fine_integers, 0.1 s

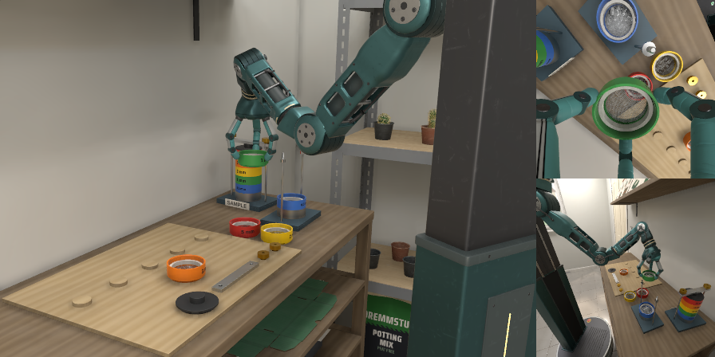R 573 69 208, 0 0 -100, -80 60 0, 75, tips 0 -46 152, 40 23 152, -40 23 152. Base. Camera -692 769 509, 83 -49 -25, -50 -86 2
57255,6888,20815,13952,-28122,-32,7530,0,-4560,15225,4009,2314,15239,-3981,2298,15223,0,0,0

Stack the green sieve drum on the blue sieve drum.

58757,2941,23706,14816,-27703,100,6062,0,-3374,14998,2281,1356,14807,-2375,1353,14810,-26,0,3
